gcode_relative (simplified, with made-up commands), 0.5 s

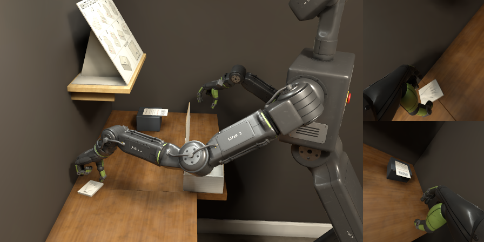R 521 -343 929, 20 -5 -98, 95 -22 21, 50, tips 15 14 124, 24 79 125, 6 79 126, -10 41 66, -22 39 60. L 690 312 847, 4 0 -100, -100 -6 -4, 43, tips 15 -7 119, 15 -86 120, 6 -43 74, -10 -40 66, -21 -39 59. Base. Camera -68 1209 1593, 38 -83 -42, -90 -43 3

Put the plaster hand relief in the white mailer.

T1 G91 G1 X0.5 Y0.0 Z-0.3 A0.0 B0.0 C0.0 S49.9
T2 G91 G1 X-0.6 Y2.4 Z-5.3 A0.0 B0.0 C0.0 S42.3
